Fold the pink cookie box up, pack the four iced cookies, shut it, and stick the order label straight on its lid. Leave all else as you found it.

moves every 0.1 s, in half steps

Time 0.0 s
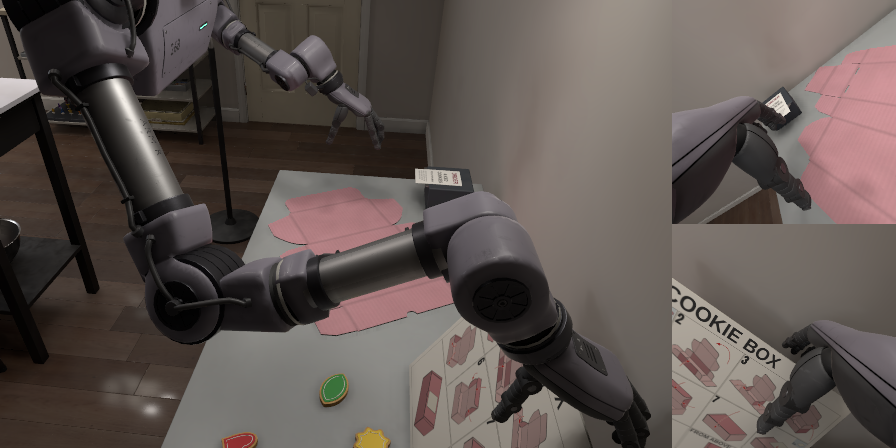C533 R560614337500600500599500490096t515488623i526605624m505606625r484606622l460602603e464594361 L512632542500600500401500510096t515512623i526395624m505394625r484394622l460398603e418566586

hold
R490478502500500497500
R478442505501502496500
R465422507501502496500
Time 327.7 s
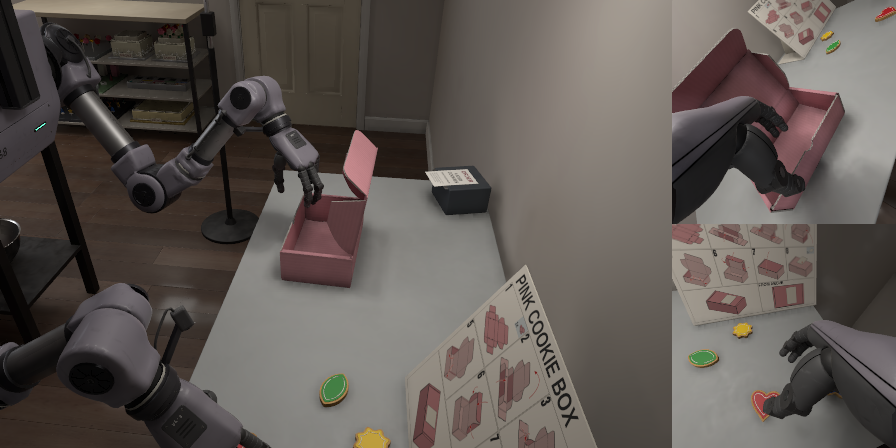C533 R470651356517587546575518437066t515506625i524587625m505587626r489540566l473538559e370641364 L479643497500600500421500562070t515496624i524411625m505411625r489460566l473462559e401645503

hold
R503500500 L500500500
hold
R503500500
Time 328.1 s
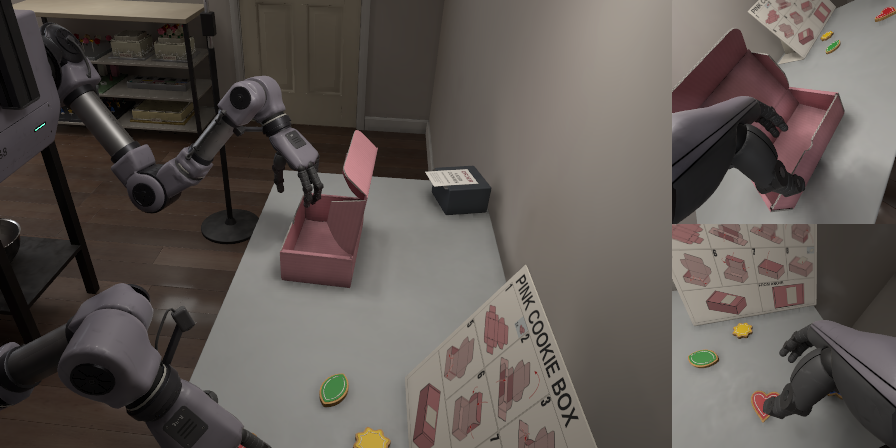C533 R470651356517587546575518437066t515506625i524587625m505587626r489540566l473538559e370641364 L479643497500600500421500562070t515496624i524411625m505411625r489460566l473462559e401645503

hold
hold
hold
B499501504
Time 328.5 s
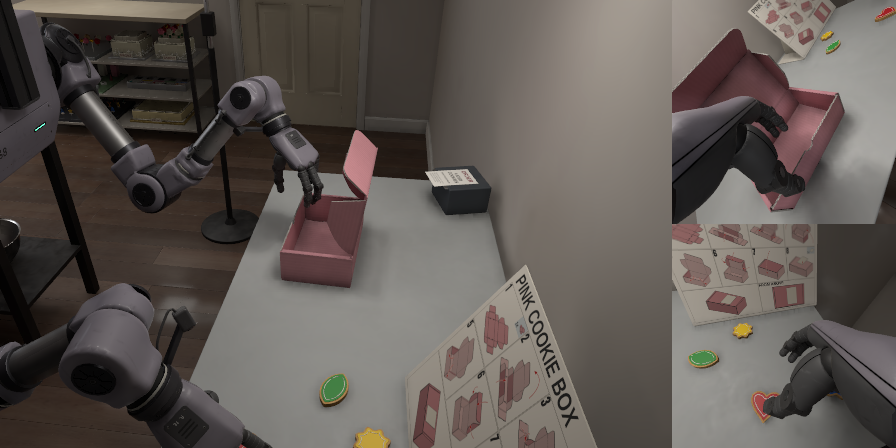C533 R470651356517587546575518437066t515506625i524587625m505587626r489540566l473538559e370641365 L479643497500600500421500562070t515496624i524411625m505411625r489460566l473462559e401645503

B497503515
B494506530
B490509545
B487511556
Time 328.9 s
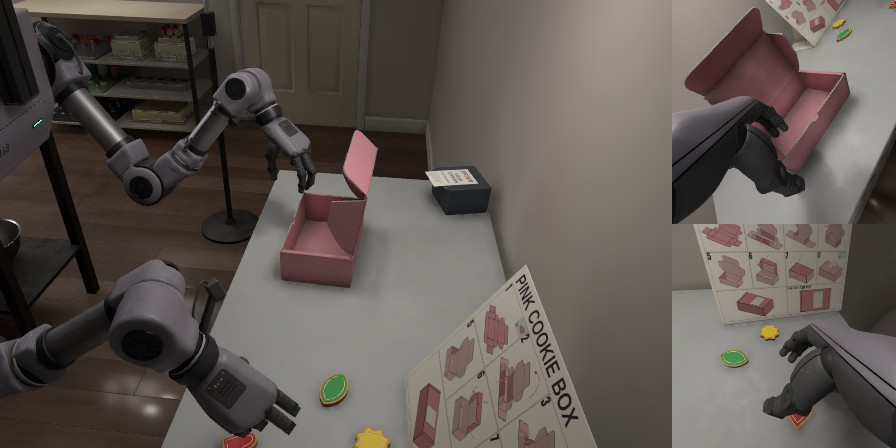C533 R479651374512587547582518445066t515506625i524587625m505587626r489540566l473538559e377641370 L473643515500600500415500553070t515496624i524411625m505411625r489460566l473462559e396645511

B485513564
B485513568
B484513570
B485513566
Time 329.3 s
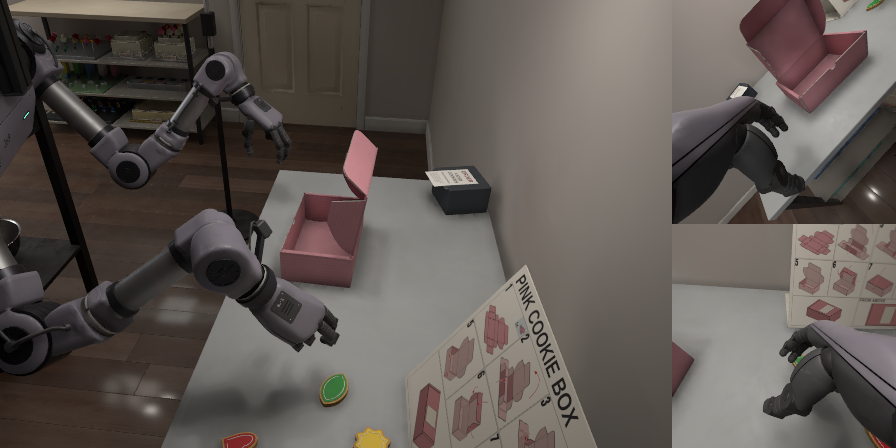C533 R490651412502587549591518463066t515506625i524587625m505587626r489540566l473538559e391641387 L454643549500600500406500534070t515496624i524411625m505411625r489460566l473462559e380645528

B487511557
R500498497 B490509548
B493506534
B496504517
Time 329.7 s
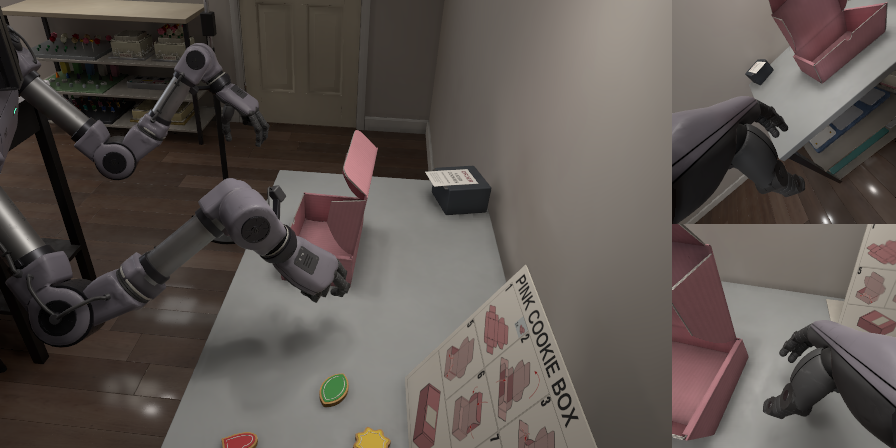C533 R492651436496587549595518475066t515506625i524587625m505587626r489540566l473538559e398641401 L440643568500600500402500522070t515496624i524411625m505411625r489460566l473462559e367645539

hold
hold
hold
hold
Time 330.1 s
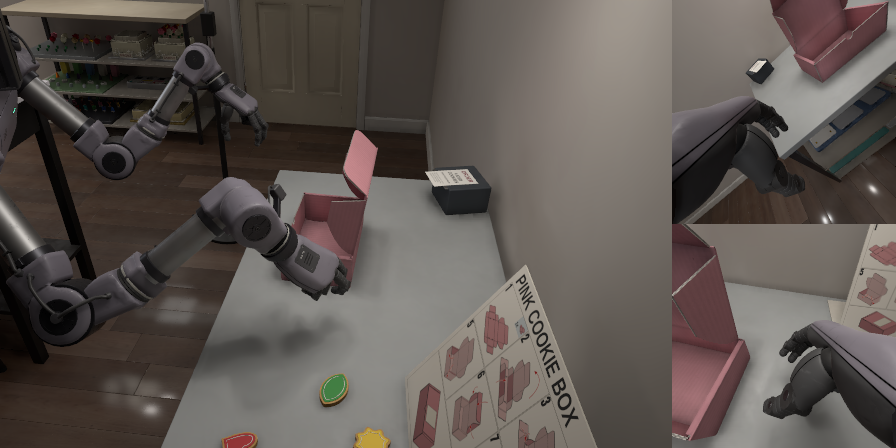C533 R493651436496587549595518475066t515506625i524587625m505587626r489540566l473538559e398641401 L440643567500600500402500522070t515496624i524411625m505411625r489460566l473462559e367645539

hold
R514510465489506498500i500499500m500498500
R529518430477512499500t500504500i500495500m500495500
R530520415473514498500
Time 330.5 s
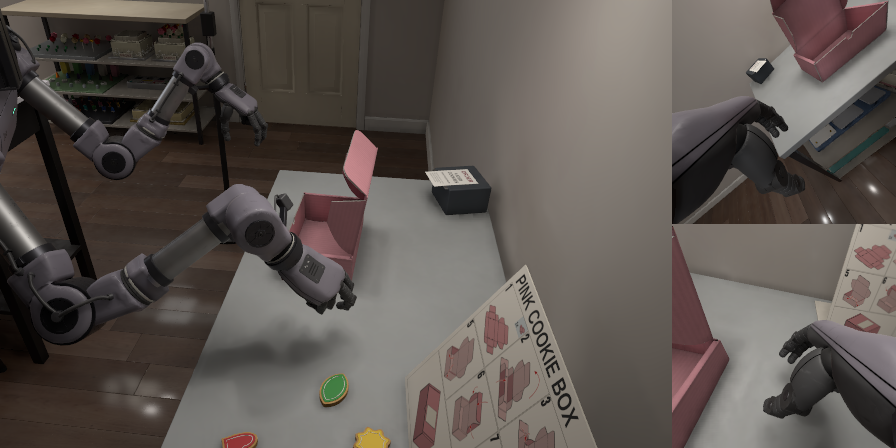C533 R497653426499592539594514468061t515508625i524584625m505584626r489540566l473538559e399640401 L440643567500600500402500522070t515496624i524411625m505411625r489460566l473462559e367645539

R525520416472514499500
R519520416470514501500t500499500i500499500
R516518416470514501500t500505500i500497500m500497499r500500499l500500499
R513514414469514502500t500500499i500499500m500500499r500499500l500499500
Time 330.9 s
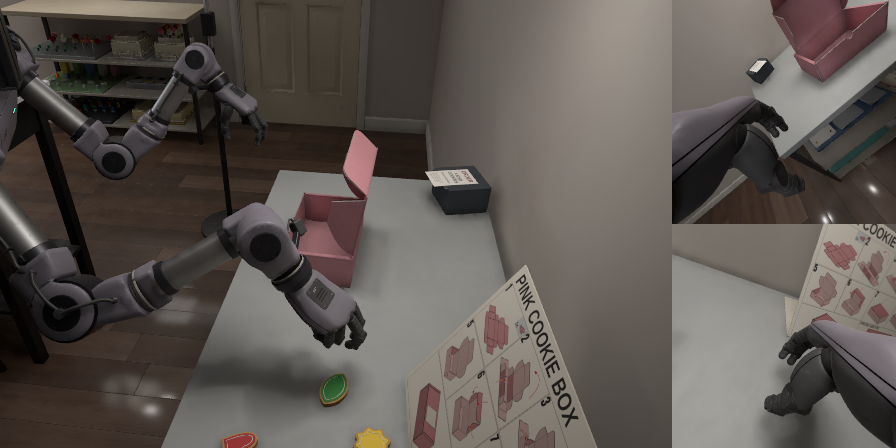C533 R501658407502598519590507457055t515511625i524581625m505581625r489540566l473538559e401639400 L439643568500600500402500522070t515496624i524411625m505411625r489460566l473462559e367645539

R509512413468512504500
R504508427473510503500t499500500i500501500l500500501
R501506446479508503500t500501500i500501500
R501504472487504502500r500501500
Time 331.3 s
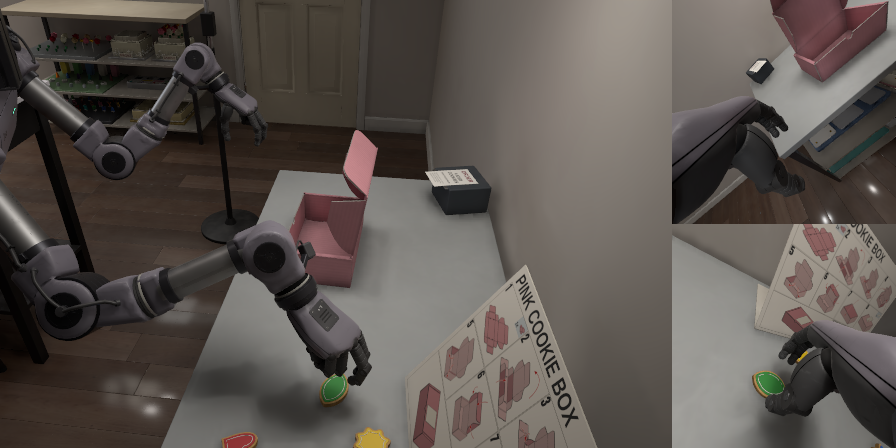C533 R502659392500600501587501450056t515511624i524582625m505582625r489539566l473538560e403637400 L439643567500600500402500522070t515496624i524411625m505411625r489460566l473462559e367645539

R501502493
R500500500498500499500
hold
R498504499
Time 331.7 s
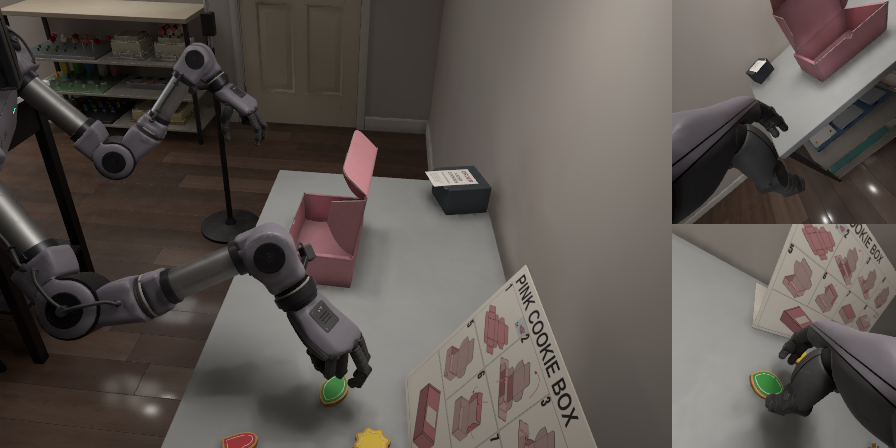C533 R502660392500600500587500450055t515512624i524582625m505582625r489540566l473538560e403637400 L439643567500600500402500522070t515496624i524411625m505411625r489460566l473462559e367645539

R497518500
R496536502
R496546502
R497548500
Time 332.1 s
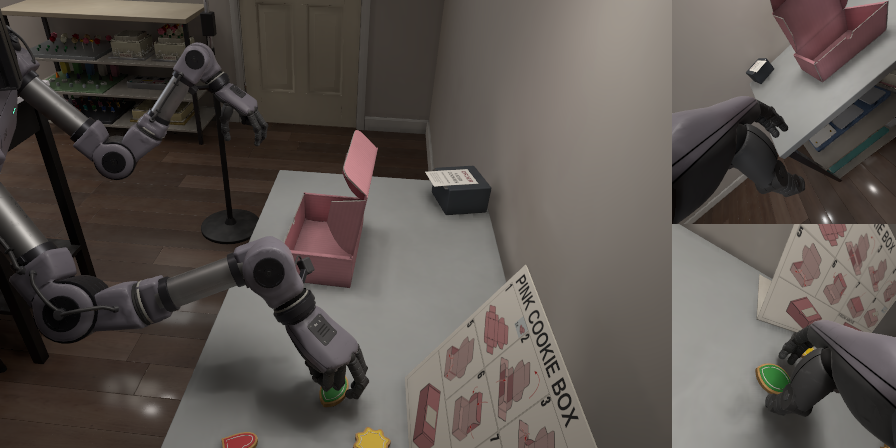C533 R501668392500600500587500450055t515512624i524582625m505582625r489540566l473538560e401639401 L439643568500600500402500522070t515496624i524411625m505411625r489460566l473462559e367645539

R500532500
R500516500
hold
R500502500
Rt500502500i500498500m500499500
Rt500506500i500495500m500495500
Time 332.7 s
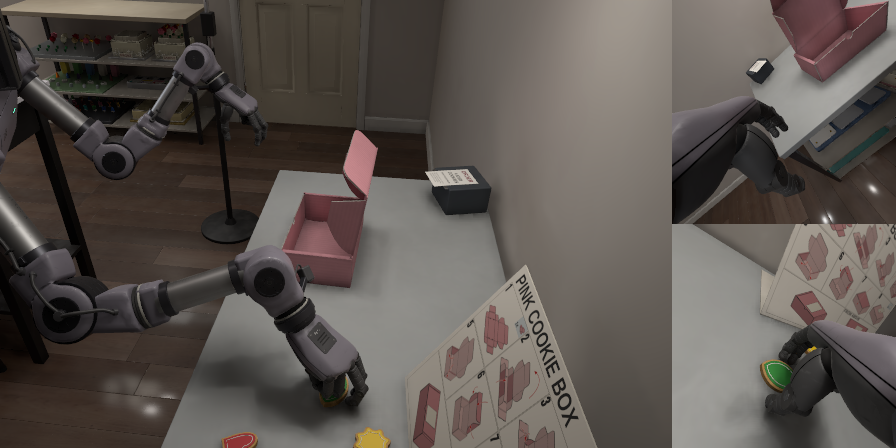C533 R501671392500600500587500450055t515511624i524581625m505582625r489540566l473538560e400641402 L440643567500600500402500522070t515496624i524411625m505411625r489460566l473462559e367645539

Rt500509500i499492500m500492500
Rt500511500i499489500m500490500
Rt500501500i500499500m500500501
Rt500505500i500498500m500499500r500500498l500500498
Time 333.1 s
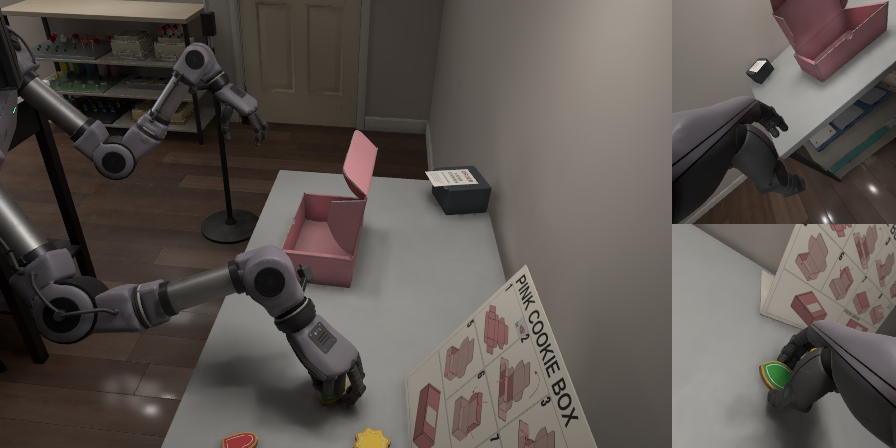C533 R501671392500600500587500450042t515518624i523574626m505575625r489540566l473538560e400641402 L440643567500600500402500522070t515496624i524411625m505411625r489460566l473462559e367645539

Ri500499499r500500497
Rt501507499i500497499m500497499r500500497l500500497
Ri500496499m500496499r500500497
Rt501507499r500500497l500500498
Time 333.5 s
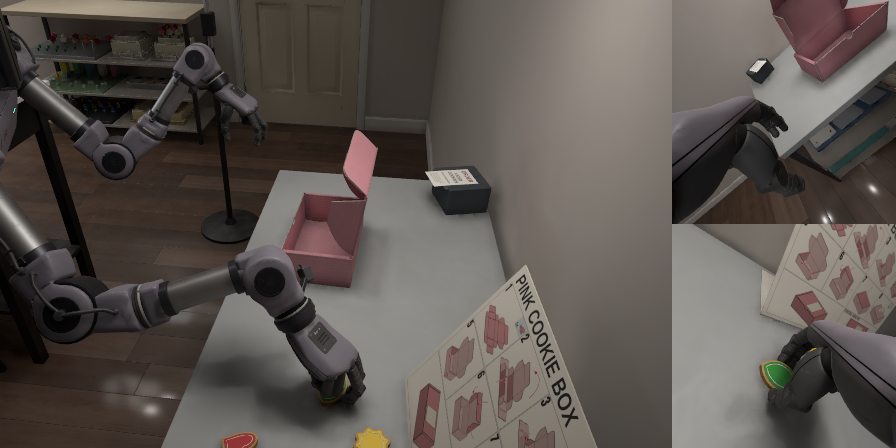C533 R501671392500600500587500450040t515519624i523574625m505574625r489540562l473538557e400641402 L440643567500600500402500522070t515496624i524411625m505411625r489460566l473462559e367645539

Rr500500497l500500498
R500500500i500497500r500500497l500500498
R500494500m500498500r500501498l500501498
R500484500
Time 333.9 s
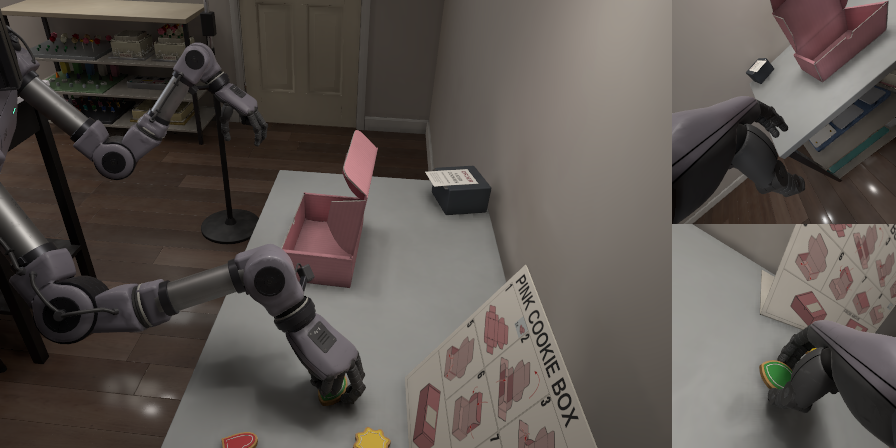C533 R501670392500600500587500450039t515520624i523574625m505574625r488541559l473538554e400640402 L439643568500600500402500522070t515496624i524411625m505411625r489460566l473462559e367645539

R500462500
R500446506500498500500t500506499m500497499r500501499l500501499
R492454540500484500500
R483472578500470503500
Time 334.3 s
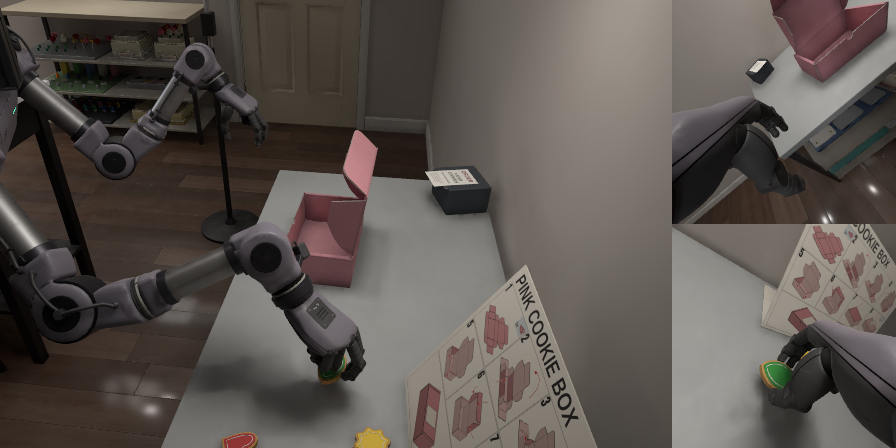C533 R500660397500600500590500457039t515520624i523574625m505574625r488542558l472539553e401639401 L440643567500600500402500522070t515496624i524411625m505411625r489460566l473462559e367645539

R478484597500464503500
R476482598500464503500
R473478593500464503500
R470476593502462501500
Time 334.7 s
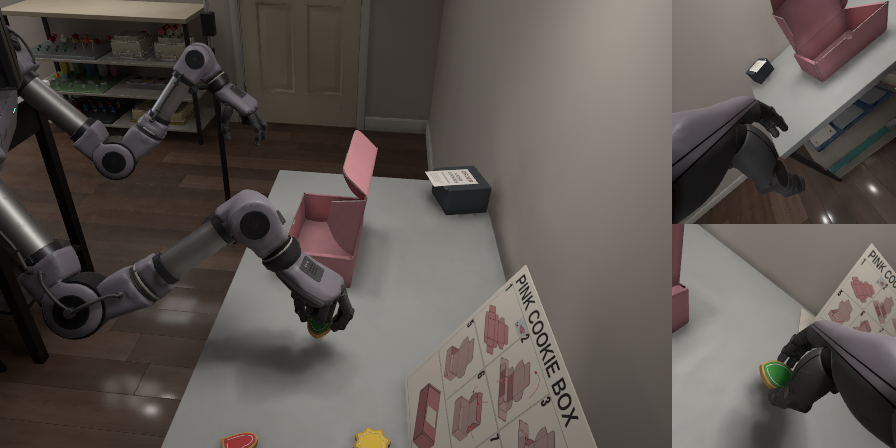C533 R494656418499600499599501483039t515520624i523574625m505574625r488542558l472539553e399644407 L440643567500600500402500522070t515496624i524411625m505411625r489460566l473462559e367645539

R469478595502462501500
R466476595502464501500
R466474592502464501500
R466474592500462500500
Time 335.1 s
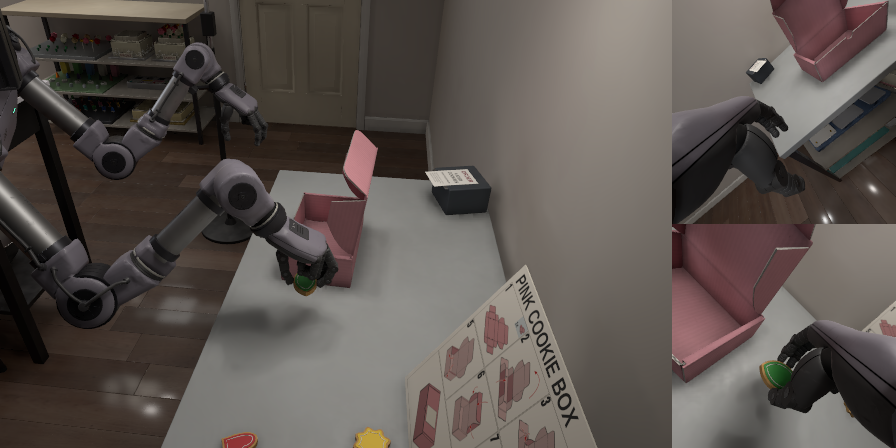C533 R487651439499600499599501511039t515520624i523574625m505574625r488542558l472539553e399648418 L440643568500600500402500522070t515496624i524411625m505411625r489460566l473462559e367645539

R469476589501464498500
R471478586501464498500
R477482583501464498500
R485486579503466500500
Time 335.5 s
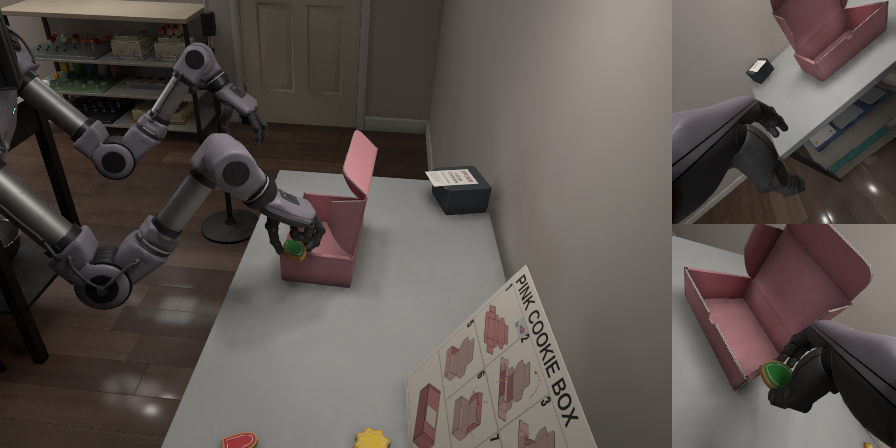C533 R481647455501600499594500534039t515520624i523574625m505574625r488542558l472539553e398650432 L439643568500600500402500522070t515496624i524411625m505411625r489460566l473462559e367645539

R495492570503470500500
R505498559501472498500
R514504551500474500500
R522510548502478501500
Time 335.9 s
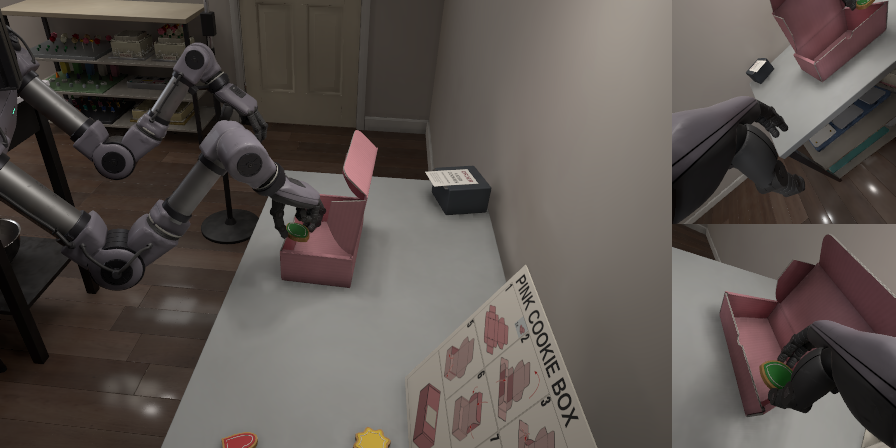C533 R482646469501600500584499554039t515520624i523574625m505574625r488542558l472539553e401648443 L439643567500600500402500522070t515496624i524411625m505411625r489460566l473462559e367645539

R532516543502480501500
R535522533499480502500
R523538520
R508552507500496500500
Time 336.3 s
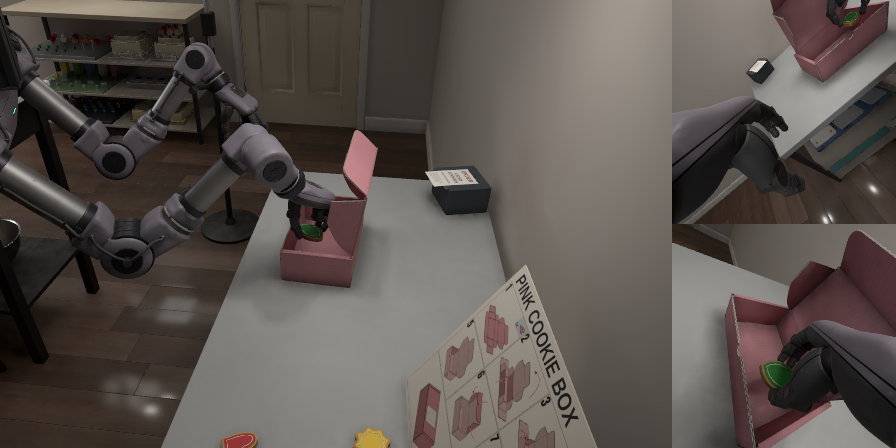C533 R488651476500600500576501565039t515520624i523574625m505574625r488542558l472539553e404645448 L440643568500600500402500522070t515496624i524411625m505411625r489460566l473462559e367645539

R497560500
R498558499
R501558498
R501556498
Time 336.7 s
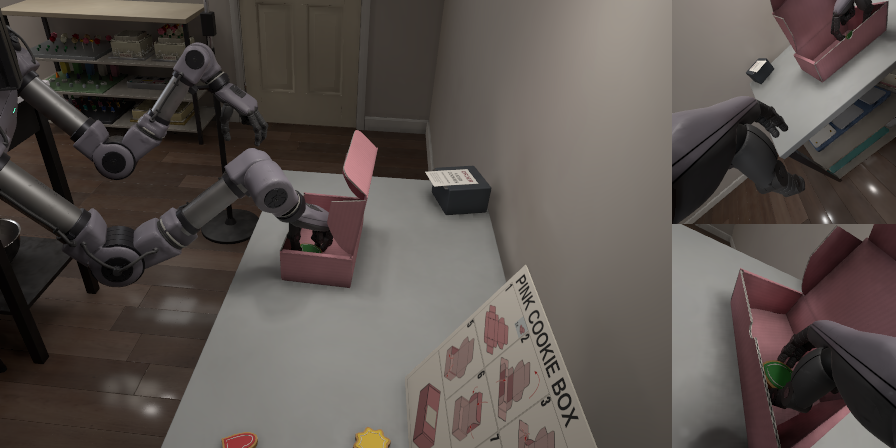C533 R488666476500600500576501565039t515520624i523574625m505574625r488542558l472539553e399649446 L440643568500600500402500522070t515496624i524411625m505411625r489460566l473462559e367645539

R500538500
R500520500t501505500i500497500m500498500
Rt500502500i500499500m500499500
Rt500499500i500501500m500501500
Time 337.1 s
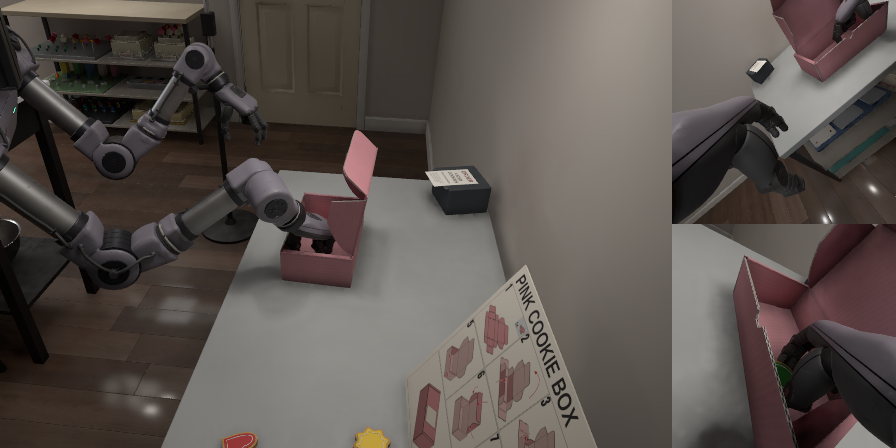C533 R488670476500600500576500565041t515519624i523574625m505575625r488542558l472539553e397650446 L440643567500600500402500522070t515496624i524411625m505411625r489460566l473462559e367645539

hold
Rt500499500i500501500m500501500
Rt500499500i500502500m500501500
Rt500497500i500504500m500503500
Rt500496500i500505500m500503500
Rt500497500i500505500
hold
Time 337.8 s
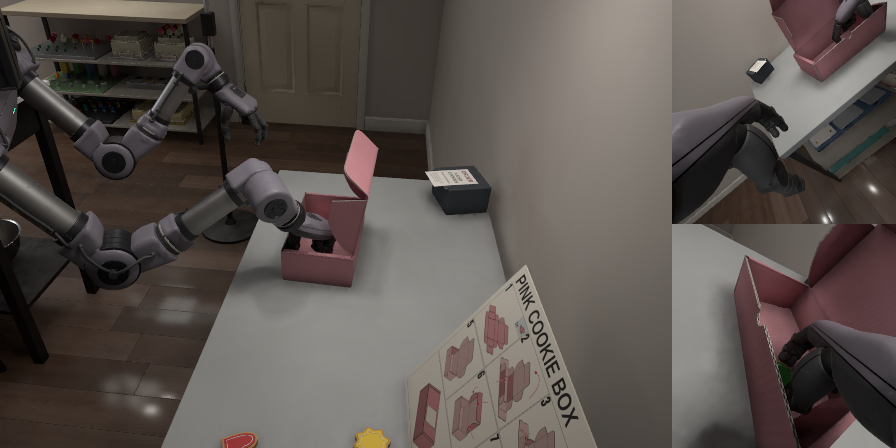C533 R488670476500600500576500565049t515515624i523579625m505578625r488542558l472539553e397650446 L439643567500600500402500522070t515496624i524411625m505411625r489460566l473462559e367645539

Rm500501500
Ri500499500m500501500
hold
Rm500501500
hold
Ri500499500
R500490500
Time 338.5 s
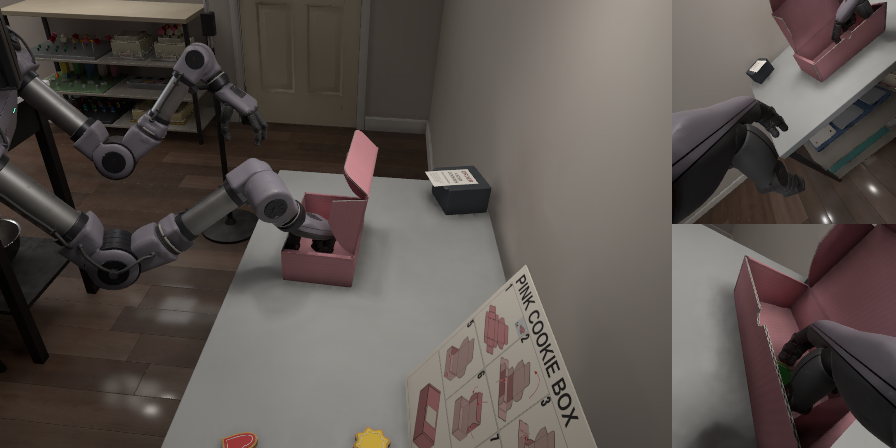C533 R488670476500600500576500565050t514514624i523580625m505579625r488542558l472539553e397650446 L440643567500600500402500522070t515496624i524411625m505411625r489460566l473462559e367645539

R500474500i500499500
R500452500r500499503l500499502
R500432500i500501500r500499505l500499504
R500424500r500498506l500499504
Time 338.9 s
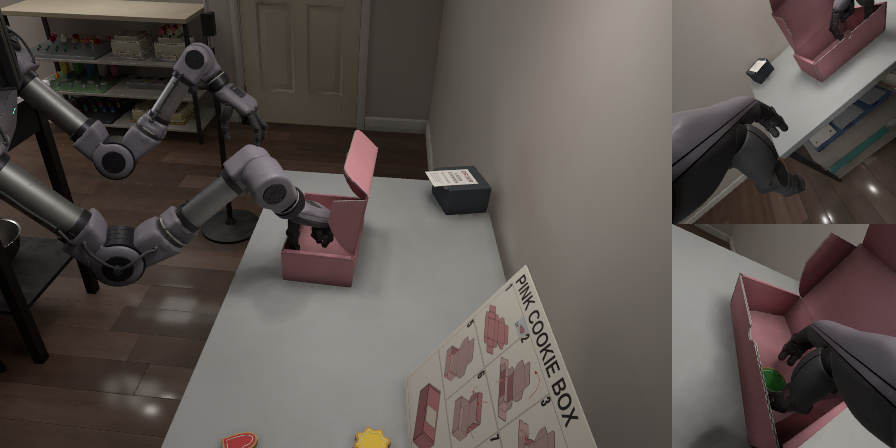C533 R488660476500600500576500565050t514514624i523579625m505580625r488541560l473538555e400648447 L439643567500600500402500522070t515496624i524411625m505411625r489460566l473462559e367645539

R497428497500502500500t501498500i500502500m500501500r500499505l500499504
R480452483502514501500t501495500i500505500m500505500
R464472469502528501500t500493500i501507500m500507500r500500502
R456488457503536503500l500500501
